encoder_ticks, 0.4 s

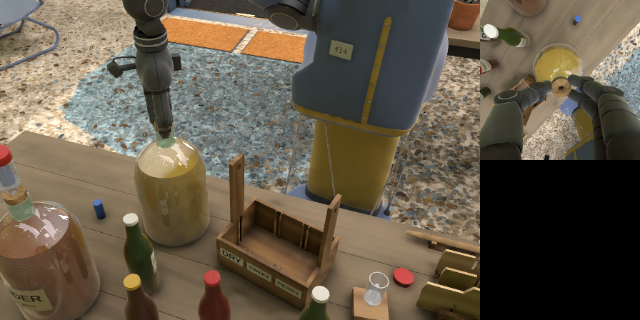R joints 142 40 -129 111 -79 35 -71, 675 -298 1038, -4 -3 -100, -76 -65 5, 26, tips 0 -25 176, 15 23 178, -15 25 178. Torso joints 500. Base. Camera 1275 170 1560, -69 -33 -65, -43 90 0
3669,2506,583,3311,1147,2452,1238,26,0,-25,176,15,23,178,-15,25,178,500,0,0,2048

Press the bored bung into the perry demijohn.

3662,2511,594,3310,1137,2451,1294,11,0,-18,174,15,19,177,-15,19,176,500,0,0,2048
